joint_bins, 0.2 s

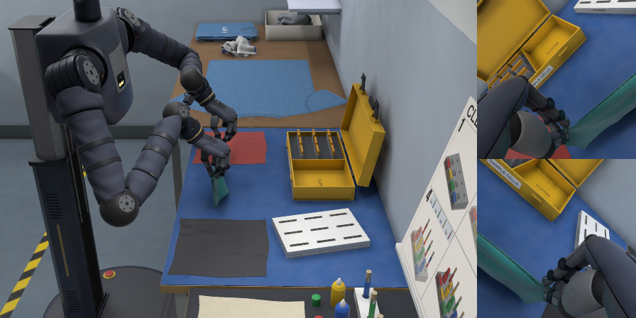R joints 23 31 -53 134 9 -97 54, 397 -84 123, 0 0 -100, 99 14 0, 0, tips 15 32 124, 25 46 124, 6 47 125, -10 43 56, -22 42 51. L joints 41 47 -70 136 19 -87 70, 398 123 122, 0 0 -100, -99 14 0, 0, tips 15 -33 124, 23 -46 124, 6 -44 124, -10 -43 56, -22 -42 51. Torso joints 735. Base. Camera 583 -1496 946, -8 87 -48, 100 8 -1

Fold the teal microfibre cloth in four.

124 129 126 122 124 137 128 0 128 128 128 128 128 128 128 128 128 128 128 128 128 128 128 125 128 126 121 125 136 126 0 128 128 128 128 128 128 128 128 128 128 128 128 128 128 128 128 128 128 128
